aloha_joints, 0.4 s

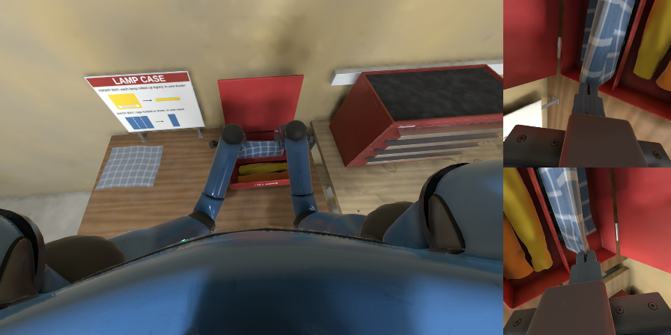R joints -4 7 117 -2 -96 -85, 550 -191 188, 48 -1 -88, 88 -3 48, 2. L joints -28 15 107 -12 -96 -68, 556 17 188, 47 -1 -88, -88 2 -47, 2. Torso joints 748. Base. Head -6 63. Camera 93 -6 834, 45 -5 -89, -10 -99 0
[-0.487, 0.258, 1.862, -0.211, -1.668, -1.180, 0.02, -0.072, 0.123, 2.046, -0.043, -1.675, -1.486, 0.02, 0.748, 0.000, 0.000, 0.000, -0.102, 1.098]

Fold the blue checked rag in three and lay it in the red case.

[-0.459, 0.303, 1.779, -0.196, -1.641, -1.191, 0.01, -0.070, 0.183, 1.952, -0.041, -1.659, -1.499, 0.01, 0.748, 0.000, 0.000, 0.000, -0.102, 1.098]
